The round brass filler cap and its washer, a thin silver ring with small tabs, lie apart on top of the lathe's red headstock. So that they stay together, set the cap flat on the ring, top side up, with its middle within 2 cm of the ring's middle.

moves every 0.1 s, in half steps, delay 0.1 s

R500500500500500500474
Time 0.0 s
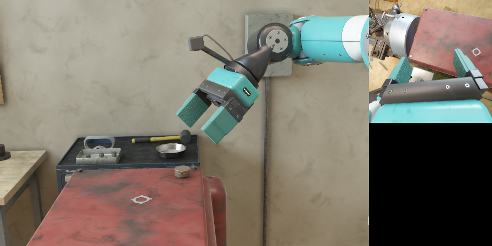C516 R503558444432567472460498592094e573519405

R499502508500502498500
R498504520500506498500
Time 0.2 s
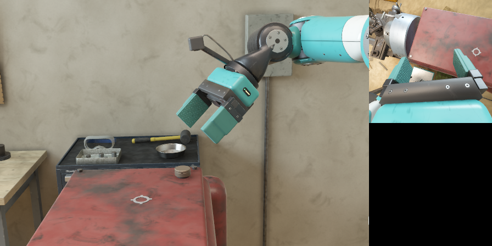C516 R503558445432567472460498592082e573519405

R498508542503514494500
R498512564503520490500
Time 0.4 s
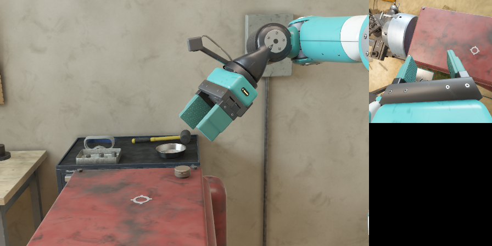C516 R503559449432569476465498594068e572519407

R498518582503526488500
R497524598503532486500
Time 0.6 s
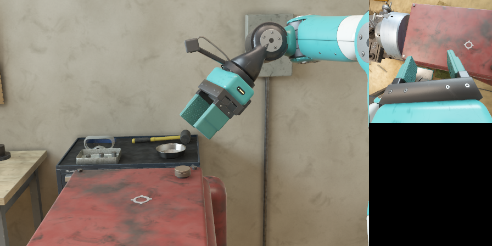C516 R503561458433572483474499597068e571520410

R499526600503532484500
R500530602502532484500
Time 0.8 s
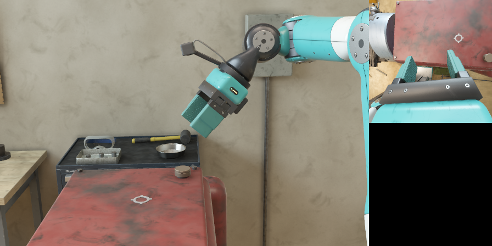C516 R502563467435575490483499599068e570520412

R500532602502534484500
R500534602502534484500
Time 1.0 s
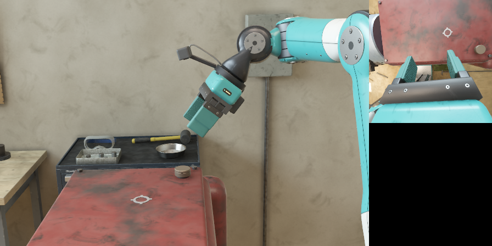C516 R503567478439579497495500600068e569521418

R501536599499534486500
R501538599499534488500
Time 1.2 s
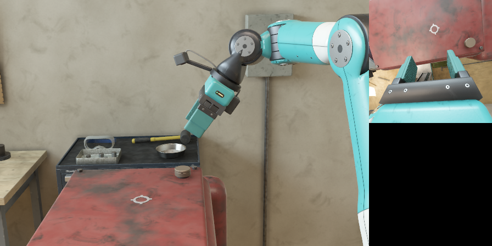C516 R503571489444583504507500600068e567523423

R499544600497536486500
R497548596497536488500
